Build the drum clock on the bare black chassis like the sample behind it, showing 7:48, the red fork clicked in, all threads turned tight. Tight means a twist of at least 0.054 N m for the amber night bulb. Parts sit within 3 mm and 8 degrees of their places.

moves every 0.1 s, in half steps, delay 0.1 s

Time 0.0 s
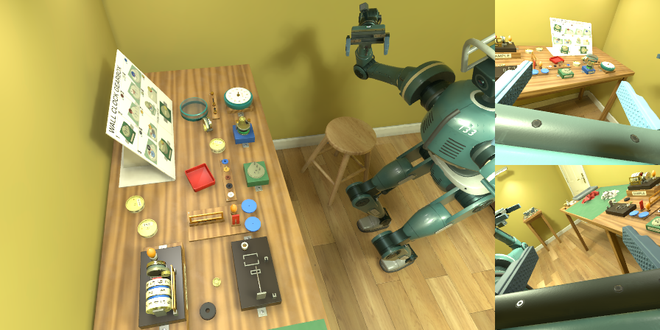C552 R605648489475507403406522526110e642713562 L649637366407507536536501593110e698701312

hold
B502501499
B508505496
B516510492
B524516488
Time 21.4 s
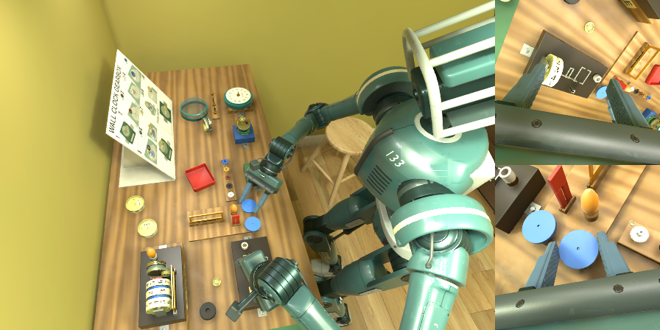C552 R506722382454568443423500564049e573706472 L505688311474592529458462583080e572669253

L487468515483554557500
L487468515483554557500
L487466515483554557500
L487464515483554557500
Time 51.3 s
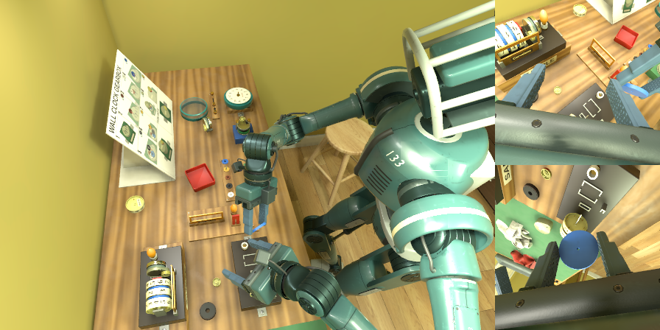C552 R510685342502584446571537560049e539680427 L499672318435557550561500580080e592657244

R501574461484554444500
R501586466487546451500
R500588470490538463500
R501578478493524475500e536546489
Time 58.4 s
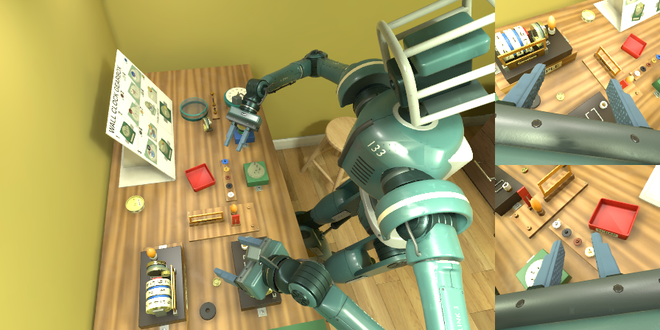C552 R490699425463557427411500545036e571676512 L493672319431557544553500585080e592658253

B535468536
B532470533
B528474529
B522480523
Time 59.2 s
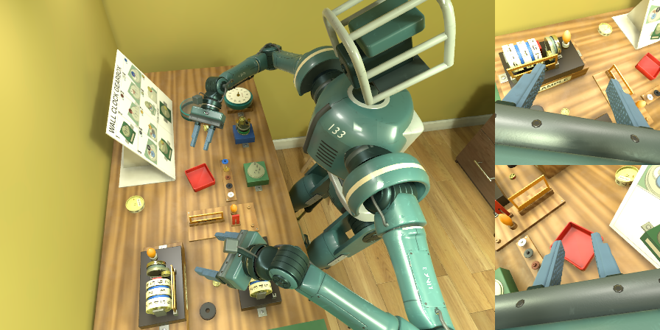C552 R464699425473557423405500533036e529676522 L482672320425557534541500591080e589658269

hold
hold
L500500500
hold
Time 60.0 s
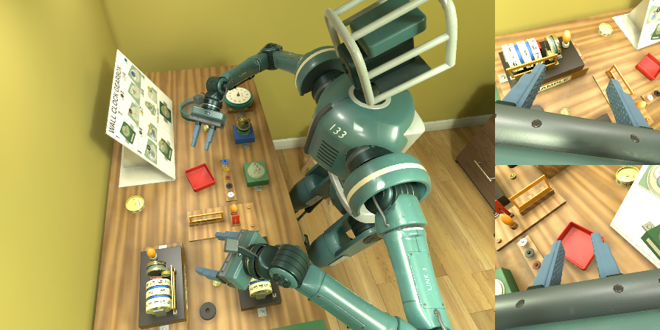C552 R465699425473557423405500533036e529676522 L482673321425557533540500591080e589659269

L451530543500490497500
L433540560500488497500
L425546571498486496500
L421550576499484494500
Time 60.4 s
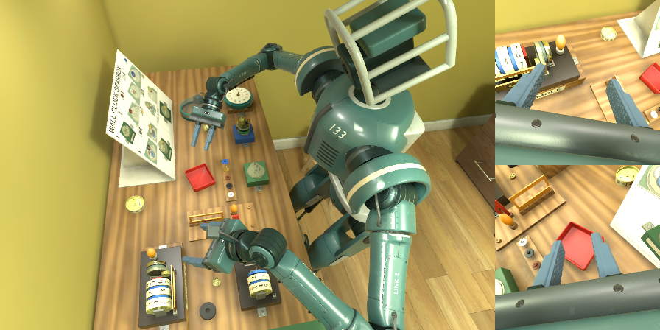C552 R465699424473557423406500533036e529676522 L471680331424559528534499594080e572676275

L423550575501484496500
L423552575500484497500
L422552572498484496500
L421552573499482494500
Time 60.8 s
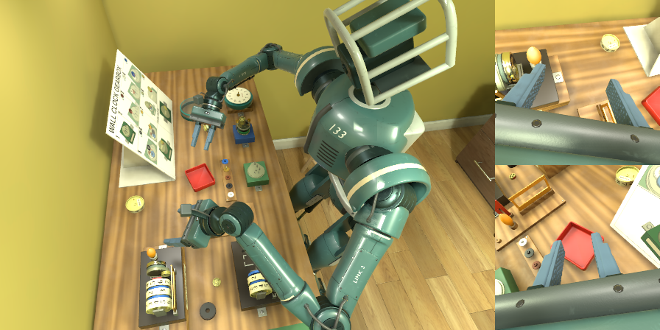C552 R465699424473557423406500533036e529676522 L452692348424562517522499598080e545690294

L421552573501482496500
L421552573501484496500
L421554573499484494500
L423554575499484494500e435476579
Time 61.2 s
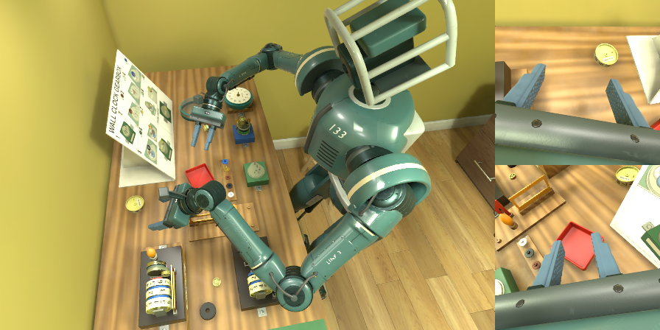C552 R465699424473557423406500533036e529676522 L438701362424565509511499599080e534693309

L425556574499486494500e431448563
L426556567500486497500e434438566
L429558562501486496500e443442577
L440552550501488496500e457448575
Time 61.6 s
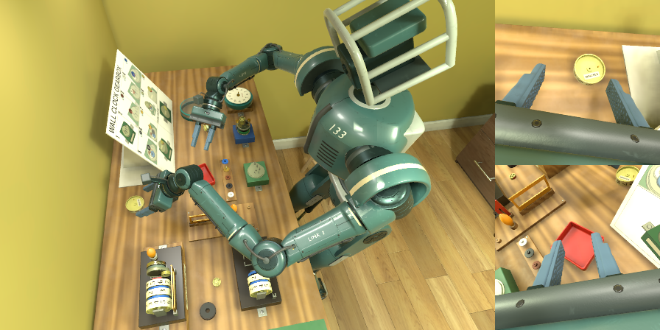C552 R465699424473557423406500533036e529676522 L420713379426567500500500600080e517682329

L456544532e469462562
L474532515501496498500e484474538
L486524502e491486518
hold
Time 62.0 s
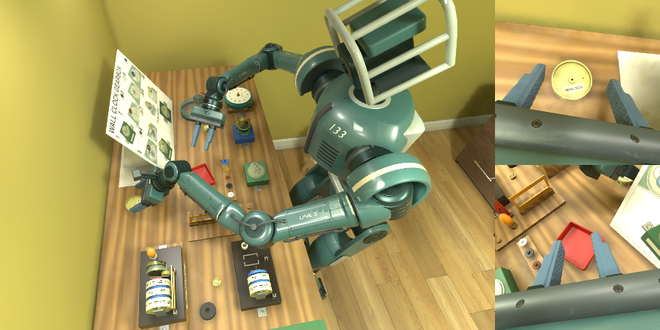C552 R465699425473557423405500533036e529676522 L414719384427568497496501600080e513677338

hold
L500500500
hold
L498502499
L498504496
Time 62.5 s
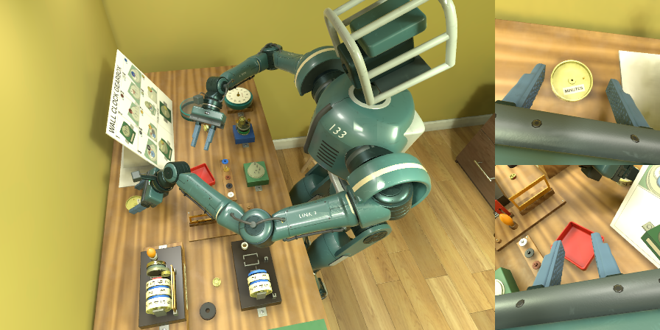C552 R465699425473557423405500533036e529676522 L414720383427568497496500600080e513676339

L498508496e496492499
L494516495e498492503
L492522494e497496508
L497522498
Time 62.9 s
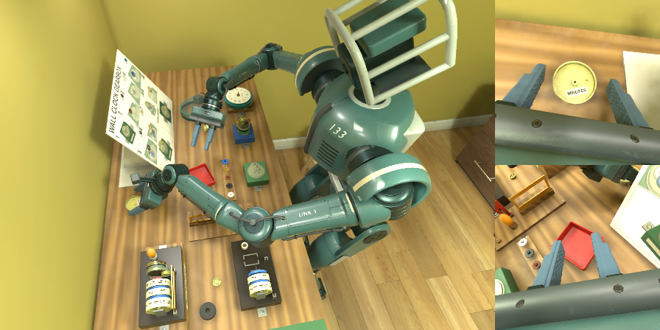C552 R465699425473557423405500533036e529676522 L412722382427568497496500600080e512675339

L498514499
hold
hold
L500500500500500500472
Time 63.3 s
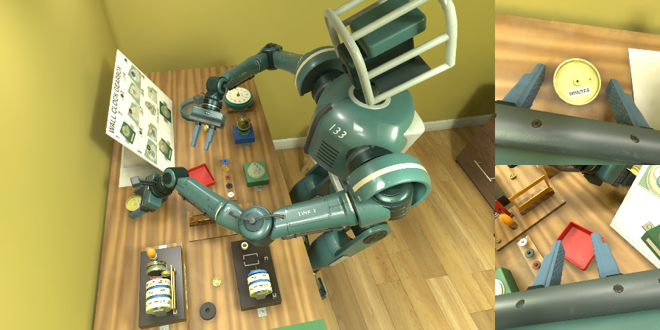C552 R465699424473557423405500533036e529676522 L412725382427568497496500600080e512675340

hold
hold
hold
hold
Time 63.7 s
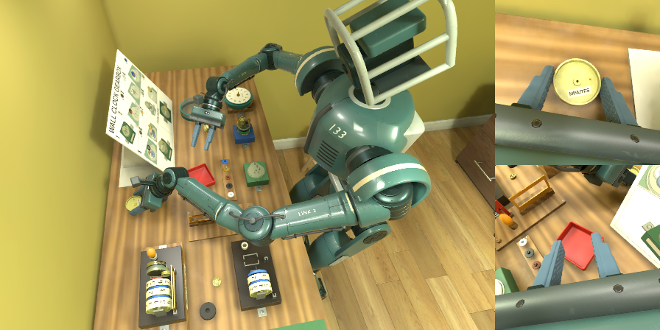C552 R465699425473557423405500533036e529676522 L412725382427568497496500600058e512676340

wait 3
L500498500
L500494500
L501482498501498498500
L505470496
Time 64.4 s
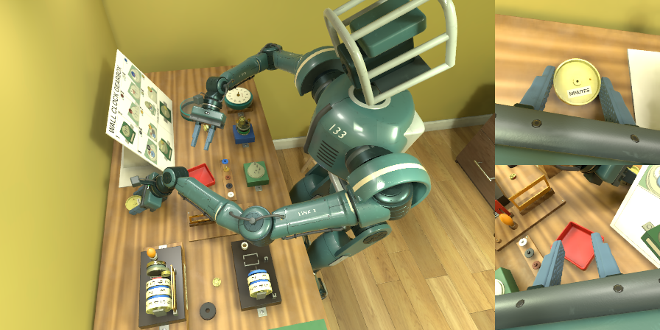C552 R465699425473557423405500533036e529676522 L412724382427568497496500600057e512675340

L516452492506494495500
L529436484510488490500
L549422471517480483500
L565422463524474478500
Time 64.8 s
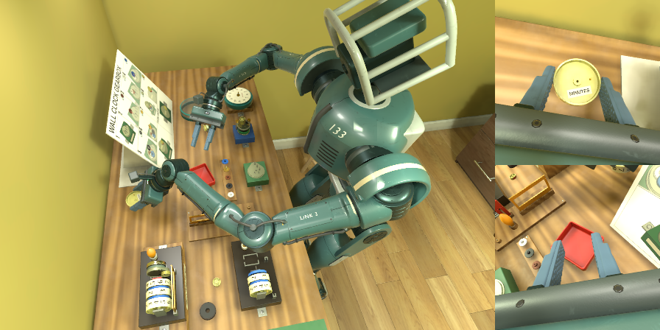C552 R465699425473557423405500533036e529676522 L417713380431572496489495599057e512672334

L580428455529468471500
L593440452535462466500
L602458446537460463500
L606476444538458461500
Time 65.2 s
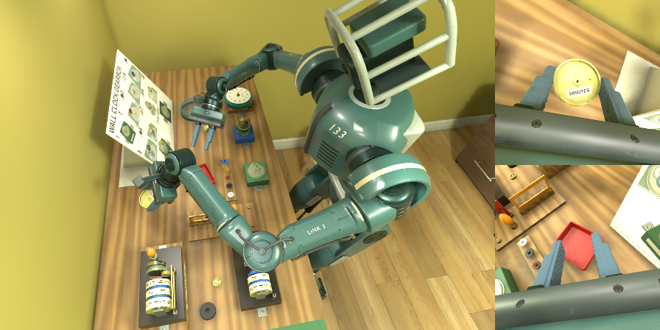C552 R465699425473557423405500533036e529676522 L437699370449586501460476588057e516668317

L612496443540456460500
L612514446540456460500
L604538450537458463500
L596554454536460465500
